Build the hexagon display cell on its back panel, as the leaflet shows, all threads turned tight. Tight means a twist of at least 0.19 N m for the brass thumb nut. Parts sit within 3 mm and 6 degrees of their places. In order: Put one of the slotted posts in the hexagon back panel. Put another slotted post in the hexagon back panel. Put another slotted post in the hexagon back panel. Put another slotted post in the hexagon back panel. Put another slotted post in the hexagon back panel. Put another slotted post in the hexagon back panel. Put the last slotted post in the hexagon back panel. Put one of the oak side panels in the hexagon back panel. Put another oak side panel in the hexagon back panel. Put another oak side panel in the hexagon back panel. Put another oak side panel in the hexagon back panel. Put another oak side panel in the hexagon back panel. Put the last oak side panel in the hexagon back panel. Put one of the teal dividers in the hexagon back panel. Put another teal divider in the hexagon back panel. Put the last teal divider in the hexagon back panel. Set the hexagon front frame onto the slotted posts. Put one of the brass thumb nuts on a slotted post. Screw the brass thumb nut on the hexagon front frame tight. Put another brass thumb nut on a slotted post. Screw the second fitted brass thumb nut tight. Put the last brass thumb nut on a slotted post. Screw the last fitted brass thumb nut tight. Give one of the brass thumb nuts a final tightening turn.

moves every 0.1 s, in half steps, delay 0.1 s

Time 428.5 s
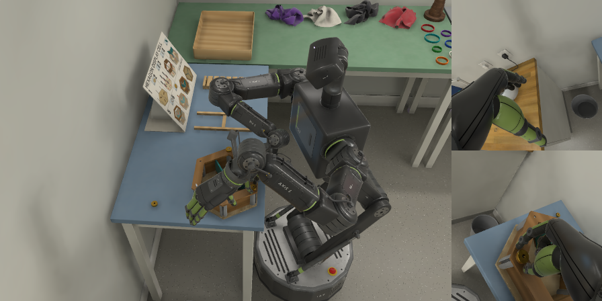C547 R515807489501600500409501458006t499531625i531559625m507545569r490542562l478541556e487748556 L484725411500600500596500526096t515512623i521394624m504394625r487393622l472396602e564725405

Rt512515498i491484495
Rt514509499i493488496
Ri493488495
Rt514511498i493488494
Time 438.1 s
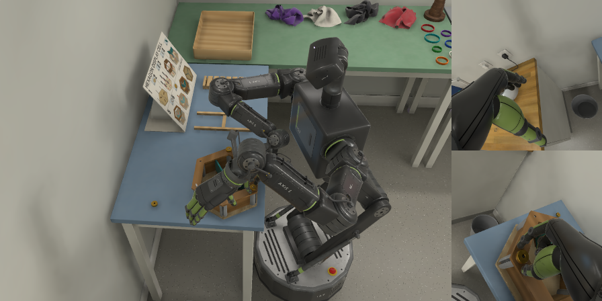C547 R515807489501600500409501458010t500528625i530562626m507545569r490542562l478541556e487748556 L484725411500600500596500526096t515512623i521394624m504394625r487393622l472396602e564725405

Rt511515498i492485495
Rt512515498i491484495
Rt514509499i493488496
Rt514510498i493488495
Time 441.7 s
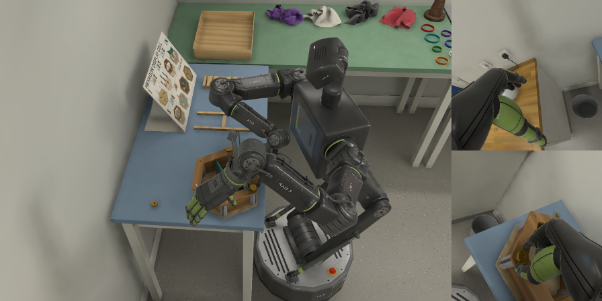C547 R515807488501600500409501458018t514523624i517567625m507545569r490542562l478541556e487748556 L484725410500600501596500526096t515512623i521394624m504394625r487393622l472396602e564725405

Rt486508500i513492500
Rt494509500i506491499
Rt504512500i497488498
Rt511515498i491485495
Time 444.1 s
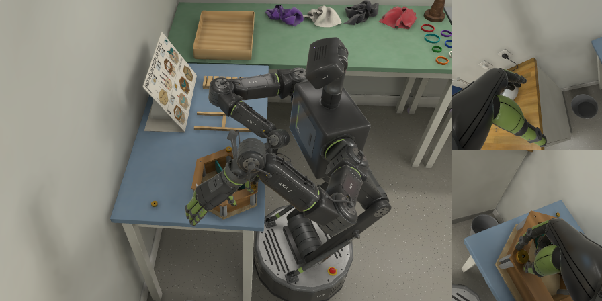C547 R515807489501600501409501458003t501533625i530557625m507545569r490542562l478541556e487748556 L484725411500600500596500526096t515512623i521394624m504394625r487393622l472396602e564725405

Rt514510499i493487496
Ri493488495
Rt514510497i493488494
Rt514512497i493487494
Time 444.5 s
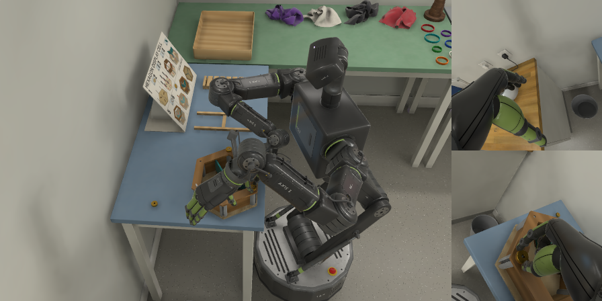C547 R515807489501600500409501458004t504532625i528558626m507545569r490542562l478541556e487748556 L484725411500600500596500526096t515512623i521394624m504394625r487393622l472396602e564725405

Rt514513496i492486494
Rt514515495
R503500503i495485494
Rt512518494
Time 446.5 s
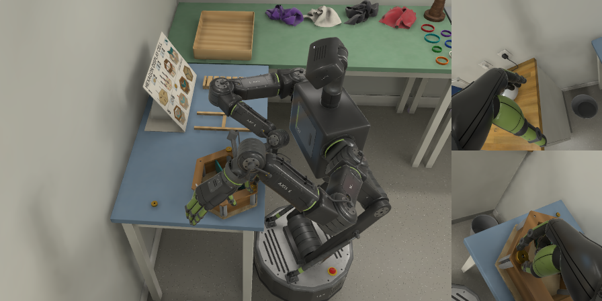C547 R515807489501600500409501458005t505531625i527558626m507545569r490542562l478541556e487748556 L483725411500600500596500526096t515512623i521394624m504394625r487393622l472396602e564725405

Rt514514495i493486493
Ri494485494
Rt512517495
Rt511518494
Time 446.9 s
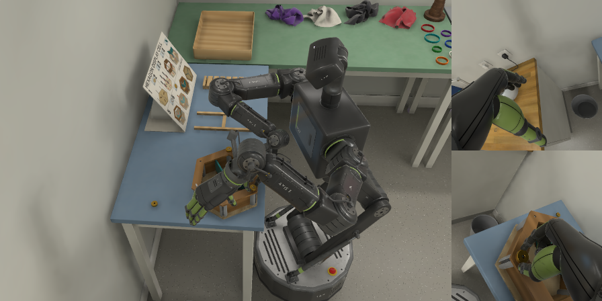C547 R515808489501600500409501458011t511528625i518562626m507545569r490542562l478541556e487748556 L483725411500600500596500526096t515512623i521394624m504394625r487393622l472396602e564725405

Rt504500500i498501500
Rt503497500i499503500
Rt502496500i499504500
Rt498497499i501503499
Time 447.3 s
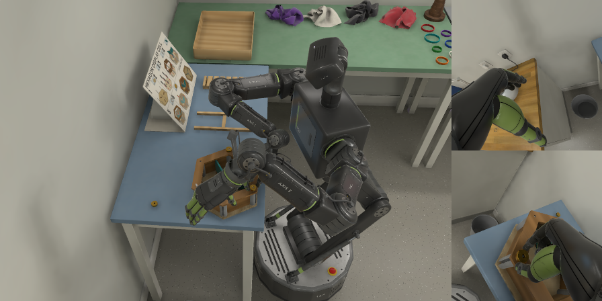C547 R515807489501600500409501458015t516525625i515565626m507545569r490542562l478541556e487748556 L484725411500600500596500526096t515512623i521394624m504394625r487393622l472396602e564725405

Rt491499499i508500499
Rt485504500i513496500
Rt485507500i514493500
Rt492509500i507492500
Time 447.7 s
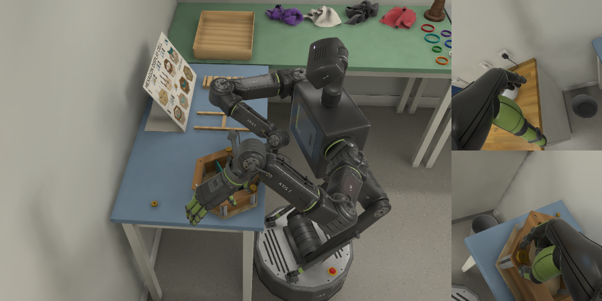C547 R515807489501600500409501458014t505525625i526564626m507545569r490542562l478541556e487748556 L484725411500600500596500526096t515512623i521394624m504394625r487393622l472396602e564725405

Rt503512500i499489498
Rt511515499i493485496
Rt512515498i491484495
Rt514509499i493488495
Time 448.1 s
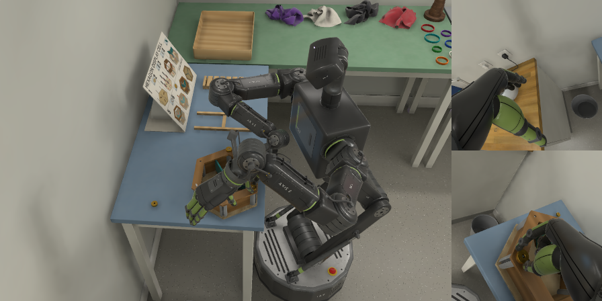C547 R515807489501600501409501458002t502534625i530556625m507545569r490542562l478541556e487748556 L484725411500600500596500526096t515512623i521394624m504394625r487393622l472396602e564725405

Rt514509498i493488494
Rt514510498i493487494
Rt514512497
Rt514514496i493486494
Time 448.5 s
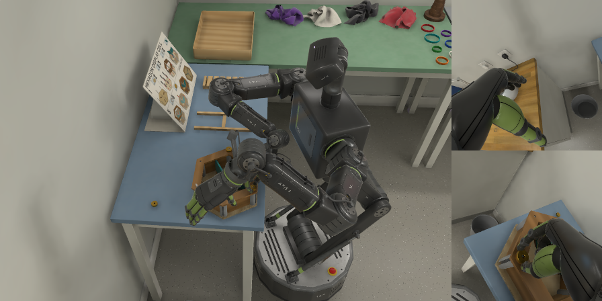C547 R515807489501600500409501458006t506530625i526559626m507545569r490542562l478541556e487748556 L483725411500600500596500526096t515512623i521394624m504394625r487393622l472396602e564725405

Rt514515495
Rt513517494i495485493
Ri497484494
hold
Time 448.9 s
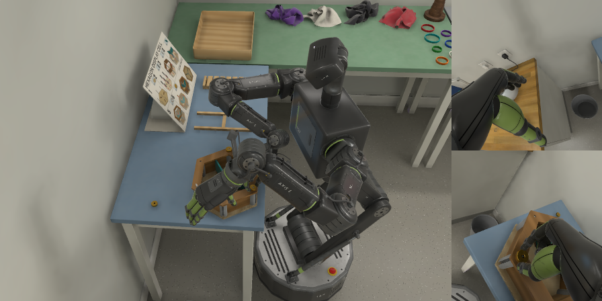C547 R515808489501600501409501458011t514527625i518562626m507545569r490542562l478541556e487748556 L483725411500600500596500526096t515512623i521394624m504394625r487393622l472396602e564725405

Rt503498500i497502500
Rt502495500i498505500
Rt500496499
Rt494498499i505502499
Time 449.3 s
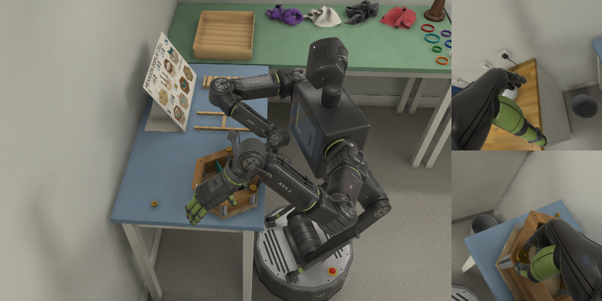C547 R515807489501600500409501458016t517524625i515566626m507545569r490542562l478541556e487748556 L484725411500600500596500526096t515512623i521394624m504394625r487393622l472396602e564725405

Rt487502500i512498500
Rt484506500i515494500
Rt488508500i510492500
Rt498510500i502490499
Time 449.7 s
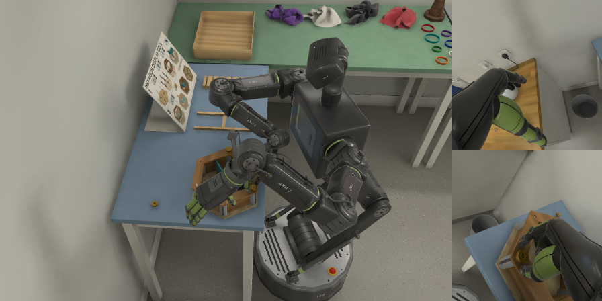C547 R515807489501600500409501458012t502527625i529563626m507545569r490542562l478541556e487748556 L484725411500600500596500526096t515512623i521394624m504394625r487393622l472396602e564725405

Rt508514499i494486496
Rt512516498i491484494
Rt514510499i493487495
Ri493488495
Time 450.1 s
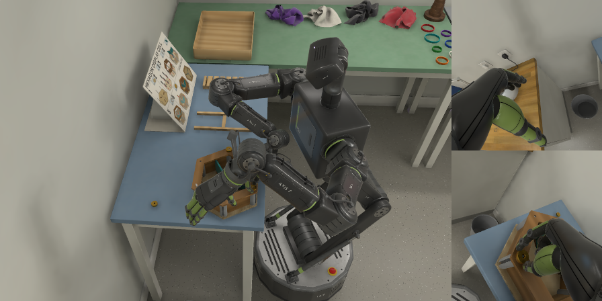C547 R515807489501600500409501458002t502534625i528557625m507545569r490542562l478541556e487748556 L484725411500600500596500526096t515512623i521394624m504394625r487393622l472396602e564725405

Rt514510498
Rt514511497i493487494
Rt514513496i493486494
Rt514515495
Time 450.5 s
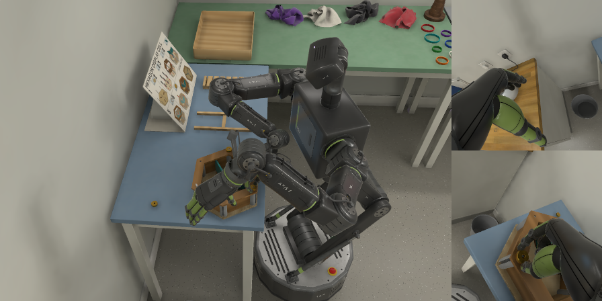C547 R515807489501600500409501458007t506530625i525559626m507545569r490542562l478541556e487748556 L483725411500600500596500526096t515512623i521394624m504394625r487393622l472396602e564725405

Ri495485494
Rt512518494i497484493
Ri498483494
Rt504499500i497501500
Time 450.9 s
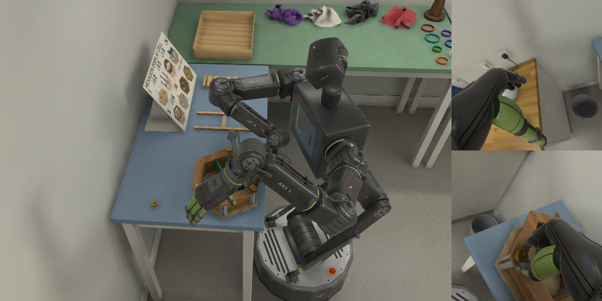C547 R515808489501600500409501458011t513528625i517562626m507545569r490542562l478541556e487748556 L483725411500600500596500526096t515512623i521394624m504394625r487393622l472396602e564725405

Rt503496500i499504500
Rt502496500i499504500
Rt497497499i503502499
Rt489500500i509499500
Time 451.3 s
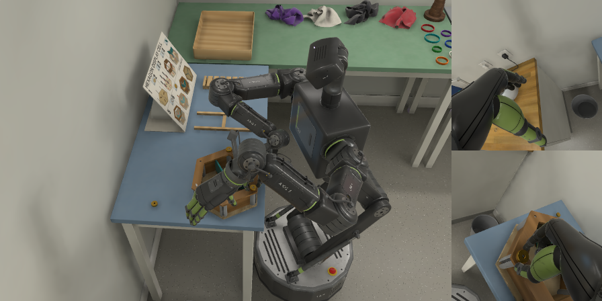C547 R515807489501600500409501458017t516524625i515566626m507545569r490542562l478541556e487748556 L484725410500600501596500526096t515512623i521394624m504394625r487393622l472396602e564725405

Rt485505500i514495500
Rt486508500i513493500
Rt494509500i506492499
Rt504512499i497489497
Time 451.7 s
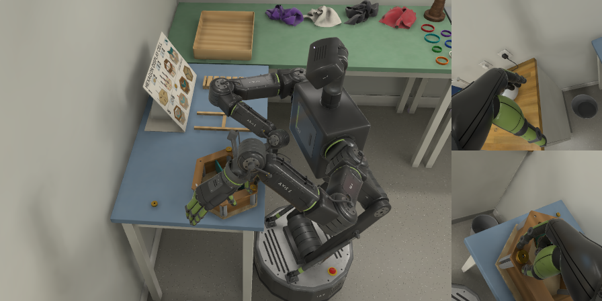C547 R515807489501600500409501458007t499530625i531559626m507545569r490542562l478541556e487748556 L484725411500600500596500526096t515512623i521394624m504394625r487393622l472396602e564725405

Rt512515498i492485495
Rt515510499
Ri493488496
Rt514510498i493488495
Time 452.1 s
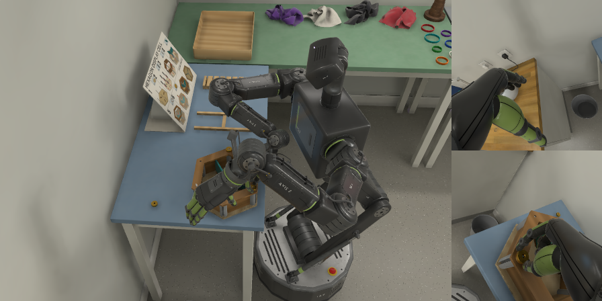C547 R515808489501600501409501458002t503533625i529557625m507545569r490542562l478541556e487748556 L484725411500600500596500526096t515512623i521394624m504394625r487393622l472396602e564725405

Rt514511497i493487494
Rt514512496i493486494
Rt514514496i493486494
Rt514515495i493486494
